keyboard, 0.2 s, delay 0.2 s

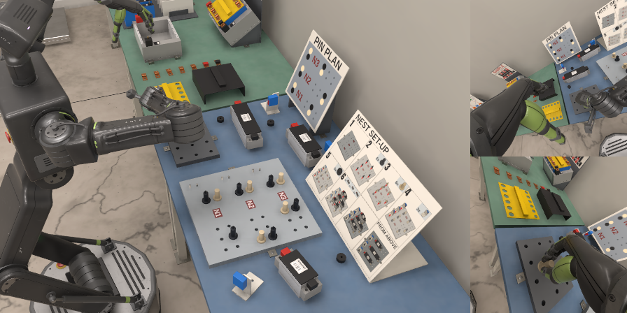R -219 1098 1315, 1 100 1, 47 -1 88, 9, tips 15 35 125, 23 57 125, 6 60 126, -10 41 61, -22 40 55. L -309 739 1320, 0 100 0, -85 0 -53, 96, tips 15 12 123, 21 -106 124, 4 -106 125, -13 -107 122, -28 -104 102. Base. Camera 1174, 0 69 73, 100 0 0

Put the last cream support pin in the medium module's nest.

R> d18 r10 s45 q4 x9 thumb 1 2 -1 middle 0 -1 -1 ring 0 1 -2 little 0 0 -1 L> s1
